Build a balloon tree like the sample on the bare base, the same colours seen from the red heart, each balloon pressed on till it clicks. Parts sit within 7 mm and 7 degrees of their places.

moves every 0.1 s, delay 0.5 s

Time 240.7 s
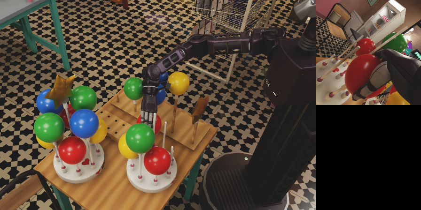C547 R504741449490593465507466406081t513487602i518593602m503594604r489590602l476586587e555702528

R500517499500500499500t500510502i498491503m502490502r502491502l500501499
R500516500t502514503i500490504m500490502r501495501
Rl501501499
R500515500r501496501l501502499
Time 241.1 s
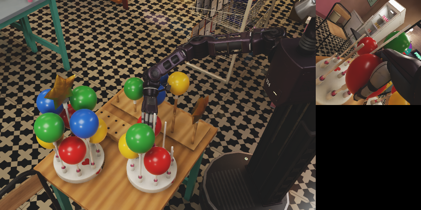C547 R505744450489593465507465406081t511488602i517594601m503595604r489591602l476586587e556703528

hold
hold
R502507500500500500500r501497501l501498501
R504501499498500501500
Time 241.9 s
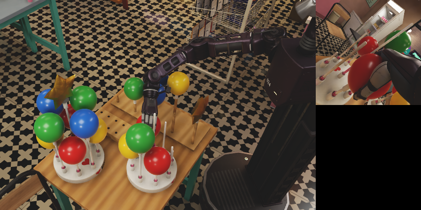C547 R505746449489592463507463407081t512488602i518596601m502595603r489594600l476590584e556705527

R502493499
hold
R501499500t499515503i499494502
hold
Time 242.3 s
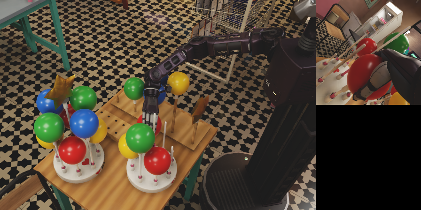C547 R505744449488591461507462408081t513487602i519593602m502594604r489593601l476589585e557705530

hold
hold
R501504500
R501508501499500500500
R502509501
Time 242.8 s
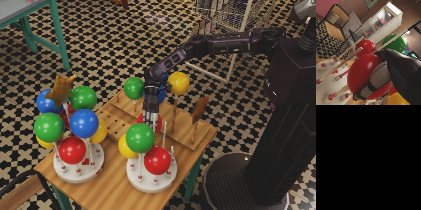C547 R505742449488591461507462408081t513487602i519593602m502594604r489593601l476590584e556704530

R501507500
R501504499
hold
hold
hold
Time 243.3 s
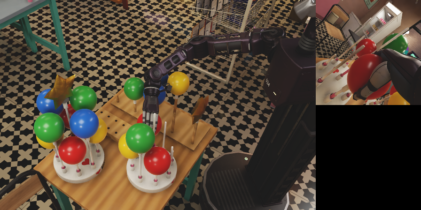C547 R505744450489591460507461408081t513488602i519594602m502595604r489593601l476590584e557705530

Rt500507502i499497501m500496501r500499500
Rt499500500i500500501m500500501r500500501
Rt500498499i500502499m500502499r500502499l500502498
Rt500496498i500503498m500504497r500504497l500504497
Rt500493496i499509493m501511491r500507494l499510492
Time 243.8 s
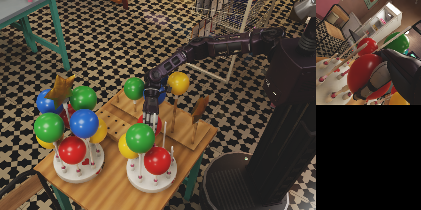C547 R505745450488591460507461408081t513488602i519594602m502595604r489593601l476590584e557706530

Rt500486491i499512490m501512490r500512491l499510492
R501500499500500501500t498490493i499508494m501508493l499508493
Rt499493495m501502498
Rt500498498
Rm500499500r501501500
hold
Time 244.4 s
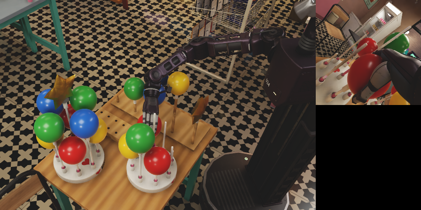C547 R505745450489591460507461408081t513481599i519601597m502603599r489599596l475597579e557706530

hold
R502492503
R503484506
R504476510e499485516
R505473511e500483518
R505472512500505499500e501480522
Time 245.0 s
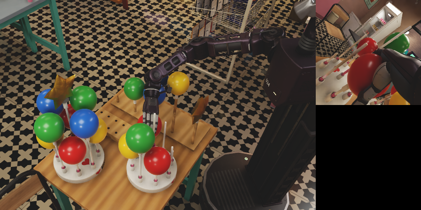C547 R505746450488591460508461408081t512472593i518607593m503607594r490608591l475602573e557706530

R504471511500511499500e503479525
R502471508501515499500
R500471504501516499500
R497472501500517499500
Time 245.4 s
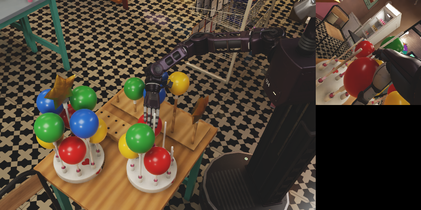C547 R506739453488591460508461408081t512472593i518607593m503607594r490608591l475602573e557703534

R495473499500517499500
R494476498499516499500
R494482498499514499500
R496495499500513499500e499478497
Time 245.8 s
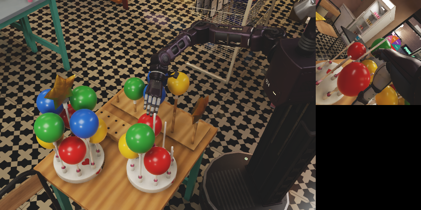C547 R507727457483591463492462408081t512472593i518607593m503607594r490608591l475602573e558694543

R498507499500511499500e500484498
R500509498500506500500
hold
R502500499
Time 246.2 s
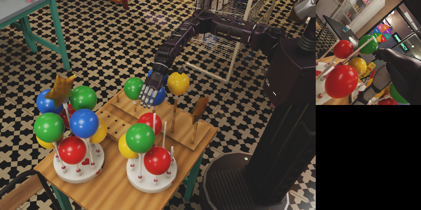C547 R504717457476591468471461413081t512472593i518607593m503607594r490608591l475602573e559682546

hold
hold
hold
hold
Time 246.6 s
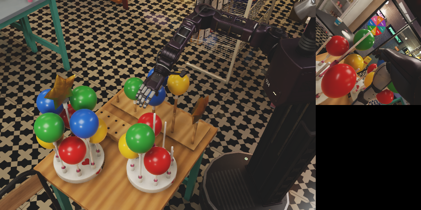C547 R503718457472592471460461417081t512472593i518607593m503607594r490608591l475602573e559676545

B500502497
B501508490
B501517479
B502526467
B503535456
B505542446
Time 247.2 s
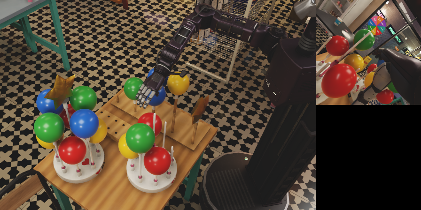C547 R503718457473592471460462417081t512472593i518607593m503607594r490608591l475602573e559676545

B506548438
B507554430
B508558426
B508561421
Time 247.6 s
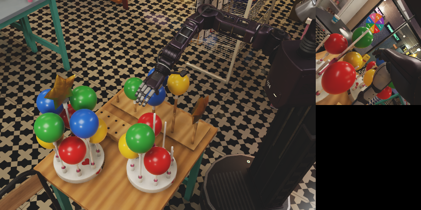C547 R503719460471592472455461419081t512472593i518607593m503607594r490608591l475602573e563676544

B508562420
B509562419
B509561422
B508558425
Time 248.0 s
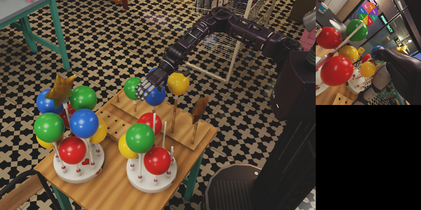C547 R503718467466592478442462428081t512472593i518607593m503607594r490608591l475602573e578676539

B507553432
B506549437
B505542445
B503534455
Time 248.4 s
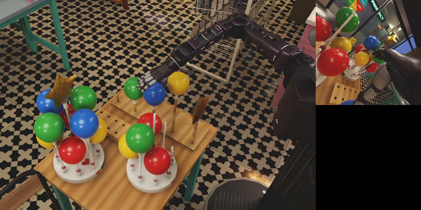C547 R506718475462592486427461444081t512472593i518607593m503607594r490608591l475602573e595676529

B502526466
B502518477
B501509489
hold
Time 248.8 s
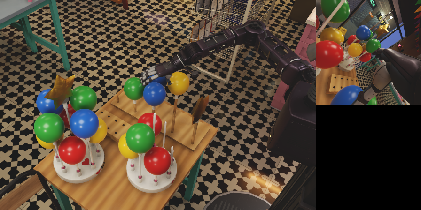C547 R509718482460592494418461458081t512472593i518607593m503607594r490608591l475602573e608676516

hold
hold
hold
hold
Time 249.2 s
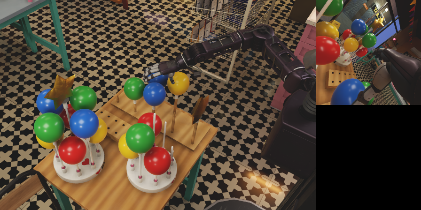C547 R512718486460592499413462469081t512472593i518607593m503607594r490608591l475602573e613676509

R499496500500504500500
R498495503500509500500
R499502506500513499500
R500511507499515499500
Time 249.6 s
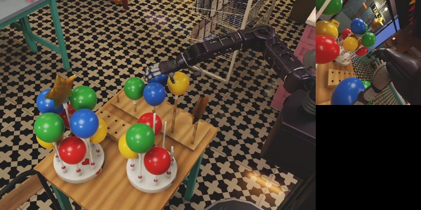C547 R512718487460592499413461470081t512472593i518607593m503607594r490608591l475602573e614676508

R502515507499516500500
R504517505499517500500
R505518503499517500500
R505518501500516500500
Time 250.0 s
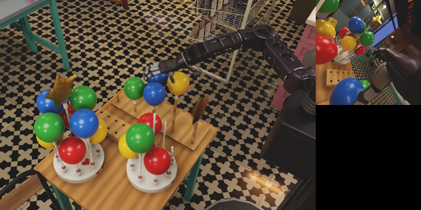C547 R512718487460592500412461473081t512472593i518607593m503607594r490608591l475602573e614675508

R504517500500515500500
R503515499500512500500
R501509498500507500500
R500504498
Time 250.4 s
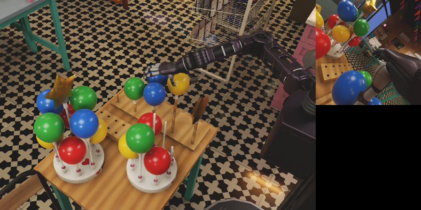C547 R512723490462592508407462496081t512472593i518607593m503607594r490608591l475602573e614683509

hold
hold
R501499499
hold
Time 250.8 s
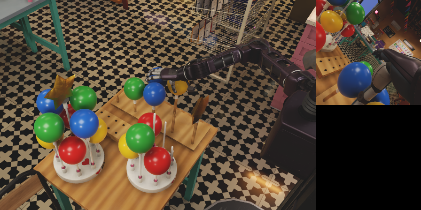C547 R514730492465592515409462516081t512472593i518607593m503607594r490608591l475602573e613692508

R499504500t500504503i500497502m500499501r500497502l501498502
R495514502t501518509i499489505m500495502e497504498
R492522503499500500500t500506504i500496503m500498501l501499501
R491523503t501521508i500489505m500494502
R492521502t500498499i500501500m500500501
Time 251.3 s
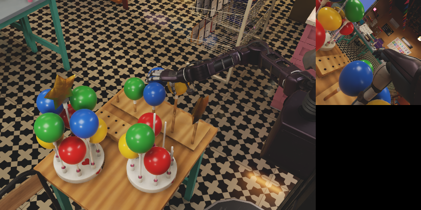C547 R514732491465592516409462518081t512472593i518607593m503607594r490608591l475602573e613693507

R493518502t500490495i500505497m500501500
R495512500m500503500
R498506500
R500501499
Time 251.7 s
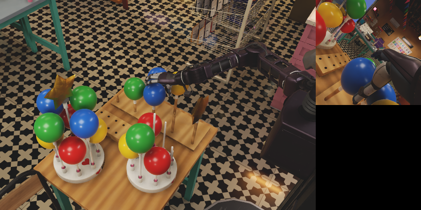C547 R512738493465592516409463519081t513483599i517600597m503604595r490605593l476600576e611695506

hold
hold
hold
hold
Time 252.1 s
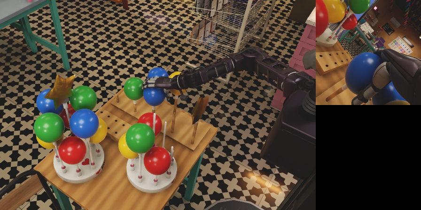C547 R509745494465592515409463518081t513476596i518603595m503604596r490605593l476600576e609699505

Rt500505503i500496503m500494504r500495504l500495505
hold
Ri500496503m500494504r500495504
Ri500496503m500494503r500494504l500495503
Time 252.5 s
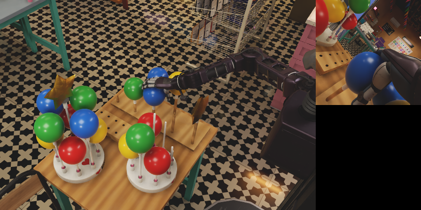C547 R509745494465592515409463519081t513475595i518604595m503605596r490605593l476600576e609700504

Rt500501501i500496503m500494503r500493504l500495504
Rt500502501i500501500m500499500r500493503
Rt500503502i500501499m500501499r500493503l500496503
Rt500504502l501495503
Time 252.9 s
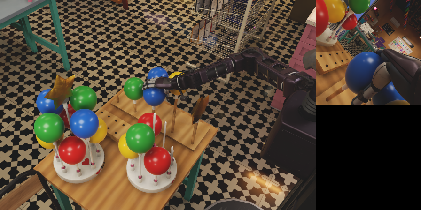C547 R509745494465592515409463519081t512479597i518600597m503600600r490601596l476596580e609700504

Rt500504502r499496501l501495503
Rt500504502r500501500
Rt500503501i500498501m500499500r500503499l500504497
Rt500507502i500495502m500497501r500502499
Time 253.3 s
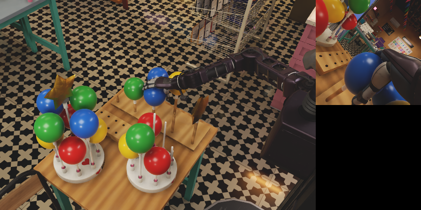C547 R509745494465592516409462519081t512481599i518599599m503597601r490593601l476591584e609700504

Rt500512503i500492503m500495501r500501499
hold
Rt500510503i500494503m500495502r500498501
Rr500499500l499502499
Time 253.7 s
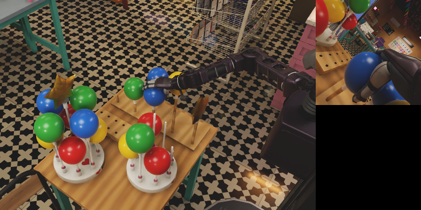C547 R509745494465592515409463519081t512485601i518600598m503598601r489591601l477586587e609700504

hold
Rt501511503i499494503m501494502r500499500l499501500
hold
R500496499r500501500
R500487499
R500476499
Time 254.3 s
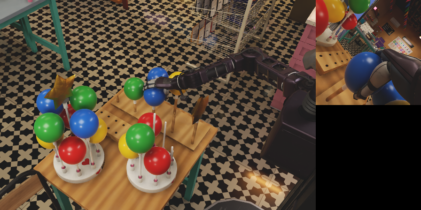C547 R509745494465592515409463519081t512489602i518596600m503596601r490592601l477588585e609700504

R499466497t500511502r500499500
R495461493e494474502
R488458486500499500500
R481458478500497500500t499511502i500494502m500494501l500499501
R477460471500495499500r500499501
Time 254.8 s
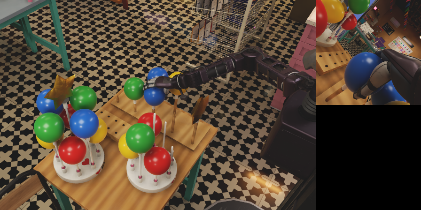C547 R509743494465592515409463519081t513489603i517595600m503595602r489592601l476589585e609699505

R477464466500493499500
R479467461500492500500
R482472457499492501500t500512503r500498501e477482483
R485476453499492500500
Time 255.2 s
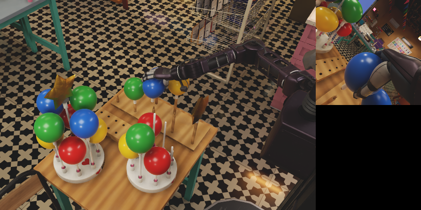C547 R508730493465592515409462518081t513490603i517595600m503594602r490591601l476589585e607689505

R488480450499492500500
R493485447500492500500
R498491448500493500500
R503497451499494500500e486495484
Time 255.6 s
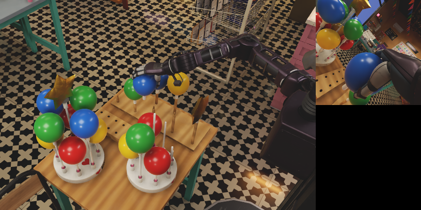C547 R498714481465593512408464511081t512490603i518594601m503594602r490590602l476588586e596681500

R506503459499495500500t500511502i500496502r500498501e489498487
R507508469e492503491
R506510481e494506494
R503507491e498505498
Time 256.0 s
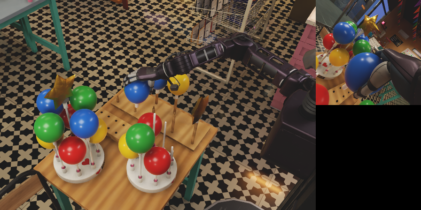C547 R491704459464593507407464500081t512490603i518594601m503594602r490589602l476588586e586675492

Re499502499
hold
hold
hold
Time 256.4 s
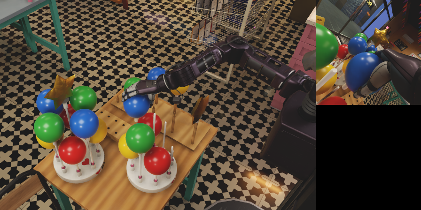C547 R492705442463593503407464494081t513491603i518595601m503594602r490589603l476588586e581675487

R501500499t498512502m500493502
hold
hold
R499501499501500500500
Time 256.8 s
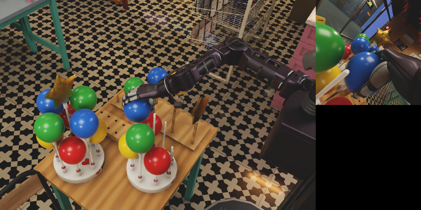C547 R493707440463593503407464494081t513490603i518597600m503595602r489590603l476588586e581676486

R497502499
R496504499
R496505500
R496505501
R497505501t497513502m501494501r501497501
R499505500501500501500
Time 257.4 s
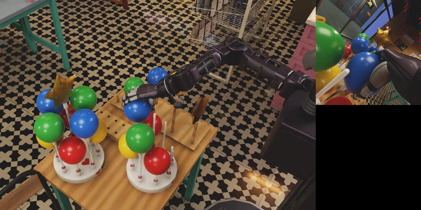C547 R492707440463593504407464494081t513488602i518597600m503596603r489590603l476588586e581676486

R501505499
hold
R501501498
hold
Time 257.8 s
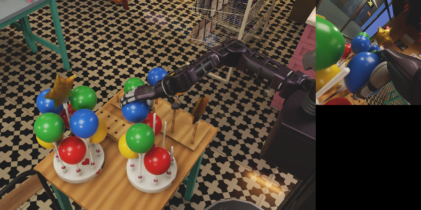C547 R490710441464593504407464493081t513488602i518597600m503595603r489590603l476588586e580677485

hold
R501505498t499513503i499494503r501495501
R502511498
R502513498
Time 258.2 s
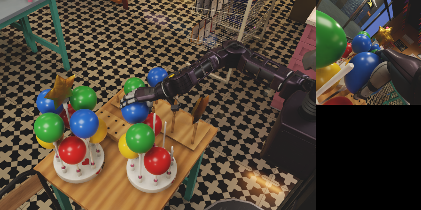C547 R490711441463593505407463493081t512489602i518597600m503596602r489590603l476588586e580679486

R501511499
R501514499499500500500
R500517500t501513503i499492503
R499517501499500500500
R498515501499500500500t502513503i499486506r500499500
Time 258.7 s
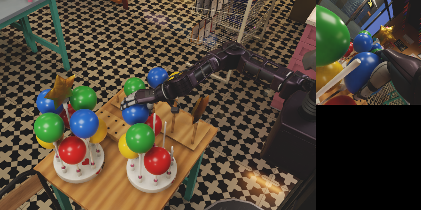C547 R491714441462593505407463493081t512488602i518598600m503596602r490590602l476588586e580680485

hold
hold
R497513500
hold
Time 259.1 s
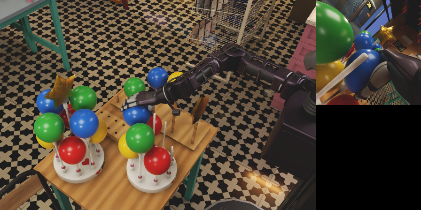C547 R491716440461592503408461493081t510489602i518603597m503595602r490589603l476588586e580683486

R498513501
R497513504498500499500
R496512506497500499500
R497508505
R497503502
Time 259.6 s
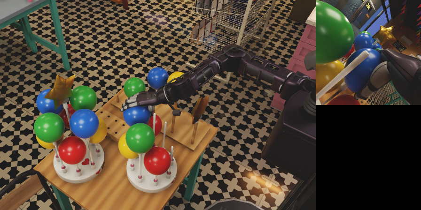C547 R491716440460591503409460493081t511490602i519603597m502594603r489589602l476588586e581684486

R497497500
R498492500
R500490500
R501490499
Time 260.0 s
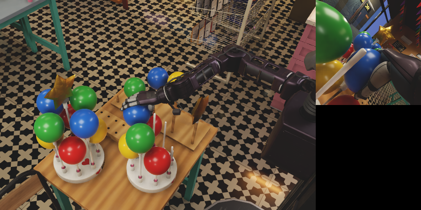C547 R491716441459591500409459494081t510490602i519603596m502594602r489589602l476588586e581685487

R501493499t500514503i499489505
hold
hold
R501500498
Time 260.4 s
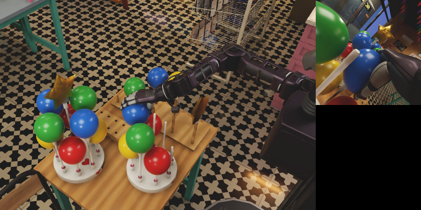C547 R490716442460592500409460494081t511489602i519601598m502594603r489589602l476588586e581684487

hold
R502503499499500500500e500499501
R502506499
R502507500
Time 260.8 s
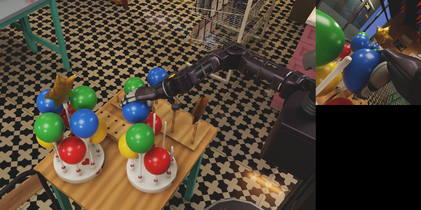C547 R490712442460592500409460494081t512489602i519600598m502593603r490588602l476588586e581682488

R502507499
Rt499514503i499490505
hold
hold
R500500499500500500500t500507502i499495503m501498501
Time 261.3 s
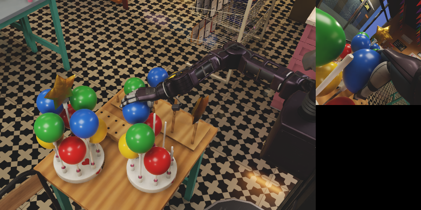C547 R491714442460591499409460495081t511489602i519600598m502594603r489588602l476588586e582682488

Rt501500500i500499500m499500500
Rt500498499i500501499m500502499r500502499l500502499
R501499498t500496498i500503497m500504497r500505498l500504497
Rt499491496i499509493m501511492r500516491l500511491
